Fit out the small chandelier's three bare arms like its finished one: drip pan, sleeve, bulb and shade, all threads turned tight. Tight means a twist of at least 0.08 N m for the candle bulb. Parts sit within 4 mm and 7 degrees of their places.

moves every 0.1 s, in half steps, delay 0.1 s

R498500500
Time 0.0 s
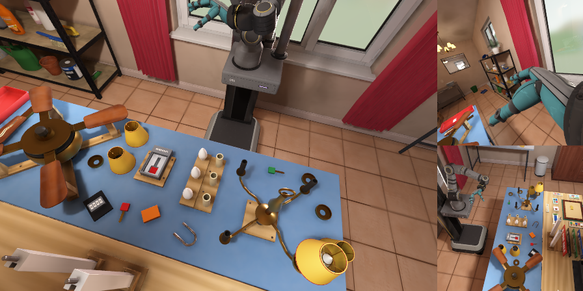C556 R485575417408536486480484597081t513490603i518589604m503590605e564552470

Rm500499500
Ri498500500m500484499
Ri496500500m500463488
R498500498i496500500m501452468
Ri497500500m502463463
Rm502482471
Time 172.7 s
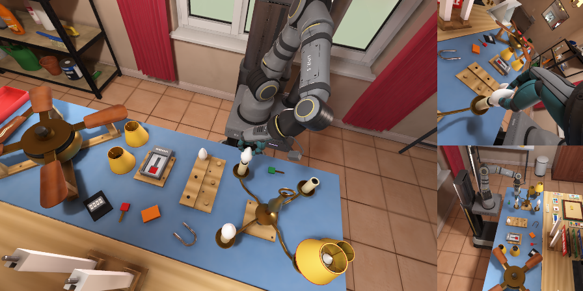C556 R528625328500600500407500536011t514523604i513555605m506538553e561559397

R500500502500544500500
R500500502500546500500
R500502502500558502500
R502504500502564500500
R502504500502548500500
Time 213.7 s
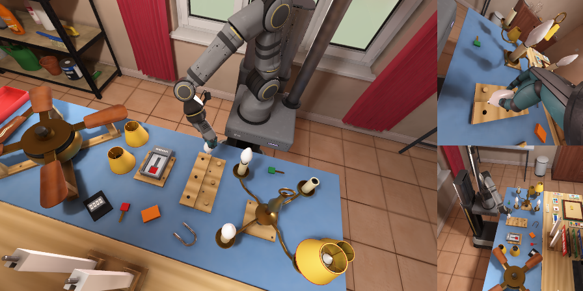C556 R502648352502599510564507424011t513523604i513556605m506537554e539558398

R586410483526460497500
R590412482526460499500
R592414482526460501500
R592414482524460501500
R593418484524460501500
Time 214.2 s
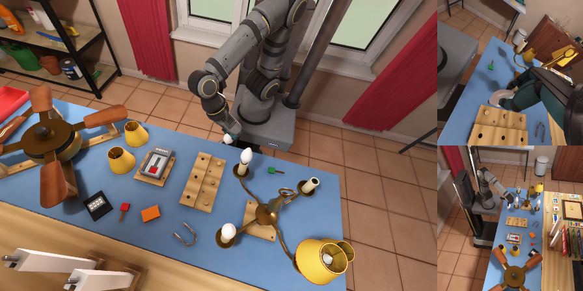C556 R520630349497596527583518447012t513523604i513556605m506538553e549557402

R587424485523464503500
R577434486521468503500
R561448488515474504500
R545462490510480503500
R528476494506488501500
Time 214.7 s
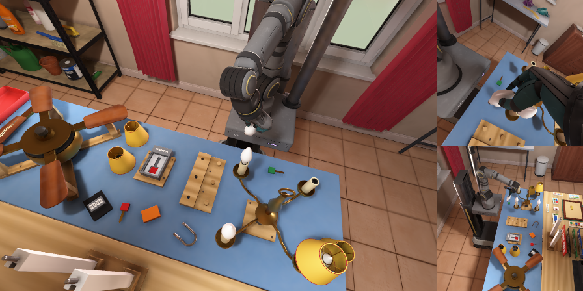C556 R535617346487592538591526468012t513523604i513556605m506538553e552557403

R514488496504494499500
hold
hold
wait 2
R499498496498496500500
R506494485496488499500
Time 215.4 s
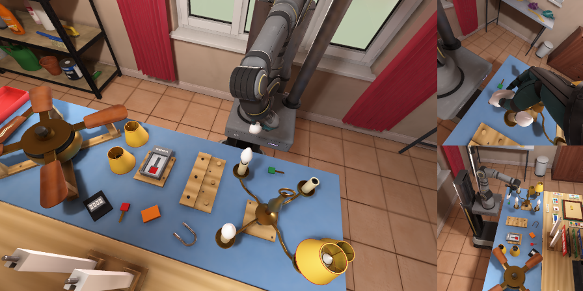C556 R537616346486591539592527471012t513523604i513556605m506538553e552557402

R514490470494474497500
R526488452489460493500
R540486436485444490500
R557488424482432486500
R574492416480422482500e473510431
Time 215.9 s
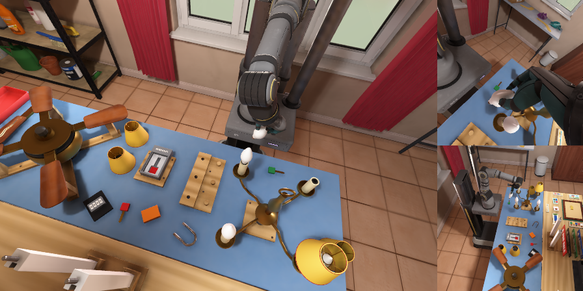C556 R541614338481594529597522493012t513523604i513556605m506538553e547558396

R591498412479416477500e485516417
R610506413481412474500e504524407
R623516420484412472500e519530401
R630522433488414473500e534536405
R630526447491422475500e545538413
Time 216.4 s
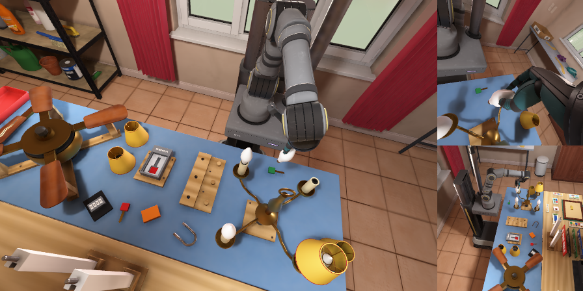C556 R561614320487599506588509547012t513523604i513556605m506538553e547562378

R618526464495432476500e549538429
R598522477497446480500e546532448
R567516489498464486500e534524465
R538508495
hold
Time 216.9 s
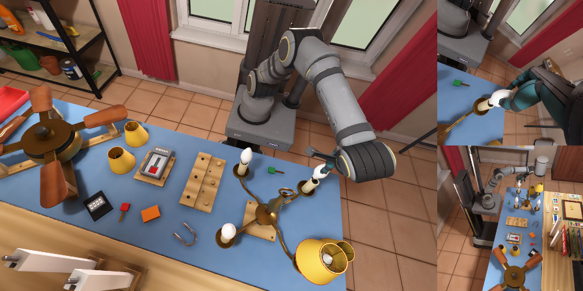C556 R582619313499600500563500578012t513523604i513556605m506538553e555568367

R502500500
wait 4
R496498501
hold
hold
hold
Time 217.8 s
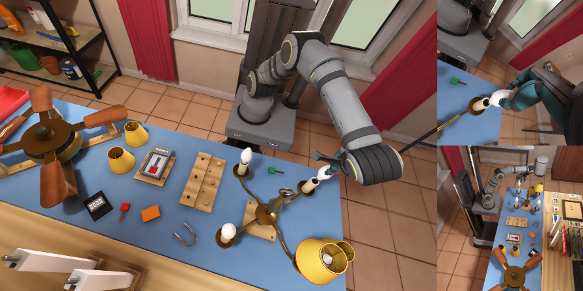C556 R583619313500600500562500579012t513523604i513556605m506538553e555568367

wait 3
R498498500500498500500
hold
R498500500
R496502501
R494506503
R492510503
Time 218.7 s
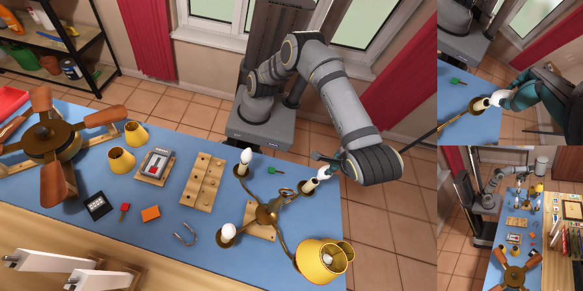C556 R583620313500600500561500579012t513523604i513556605m506538553e555568367

R494512503
R496514501
R498514500
R498514500
R498514500
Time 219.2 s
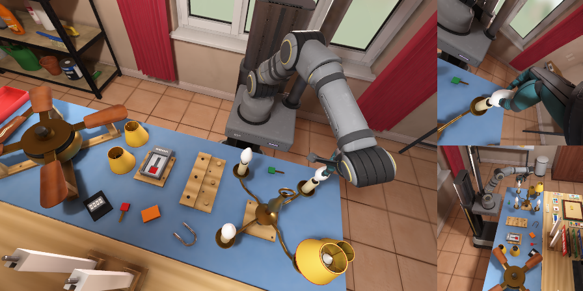C556 R582622313500600500561500579012t513523604i513556605m506538553e555568367

R498510500
hold
R498502500
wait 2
R498502500500514500500
R498502500500534500500
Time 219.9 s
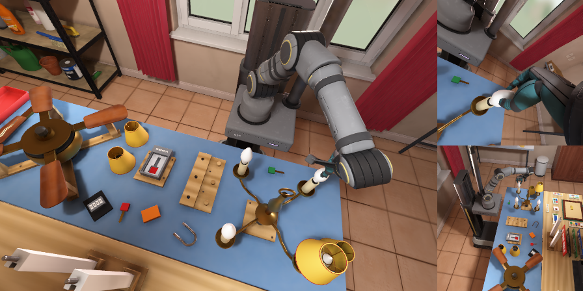C556 R582624313500600500561500579012t512523604i513555604m506538553e554568367

R498502502500570500500
R500502502500604500500
R500502502500628500500
R500502502500638500500
R500502502502642498500
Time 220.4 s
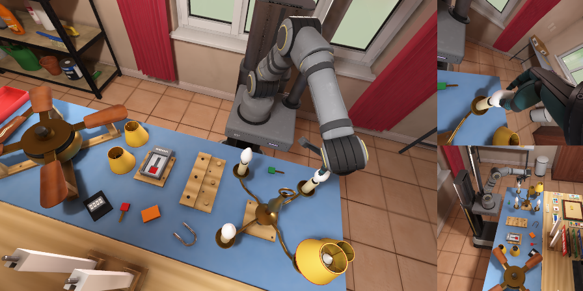C556 R583624314499600500594501533012t512523604i513555604m506538553e551561381

R500502500502642498500
R500502500500644498500
R500502500500642498500
R500502500500636498500
R500502498498628498500
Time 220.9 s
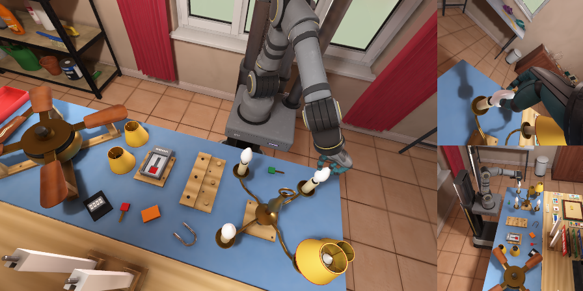C556 R583624314499600501580501440011t511524604i512556604m506538553e548557403

R500502498498620498500
R500502498498614500500
R500502498498612500500
R500502498498614500500t503508498i502489498
R498504498498624500500
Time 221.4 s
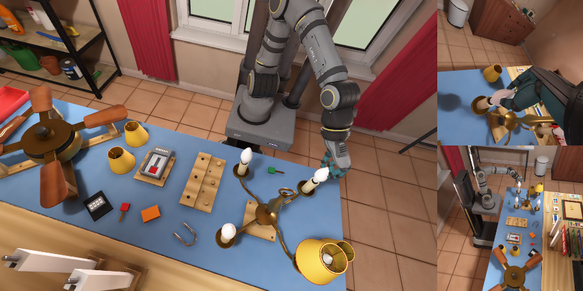C556 R584624313500600501512501401011t512525604i512557605m506538553e553558410

R498504496498632500500
R496502497498640502500
R496502497498642502500
R496500497496644501500e478528331
R496502497496642502500
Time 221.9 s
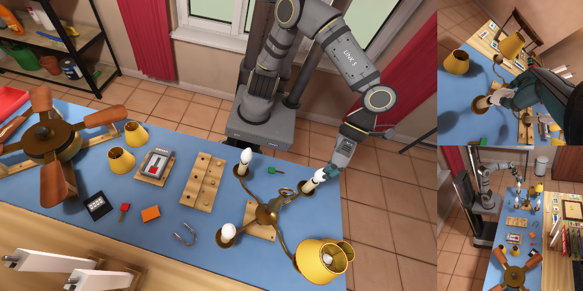C556 R584624313501600501429502430011t514525604i513558605m506538553e552559389

R496502499498626502500
R496504499501604504500
R496504501501570504500
hold
hold
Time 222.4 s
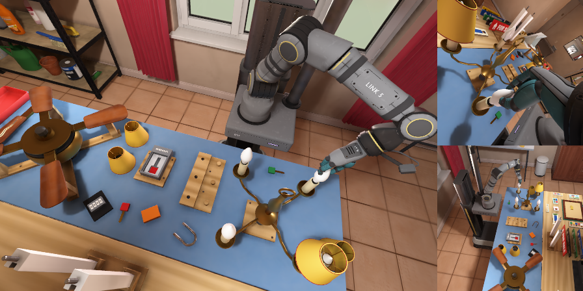C556 R583624312500600500400500496011t513524604i513556605m506538553e554566370

hold
hold
hold
R497502504500490500500t500505499i500495499
R497502506500472498500t499500500i500499500
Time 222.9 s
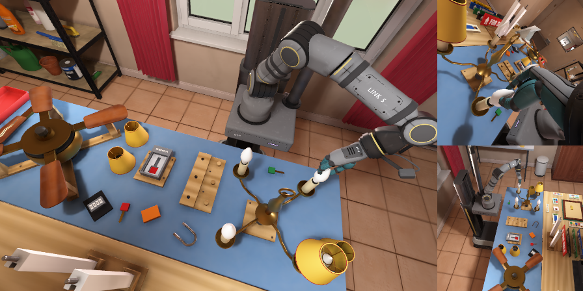C556 R583624312499600500400499499011t514524604i513556605m506538553e554566370

R497502506500436498500t500499500i500501500
R497502504502400498500t499498500i500502500
R497502504500374500500t499498500i500502500
R498500502500362502500t499498500i500502500
R498500502500360502500t499497500i500503500
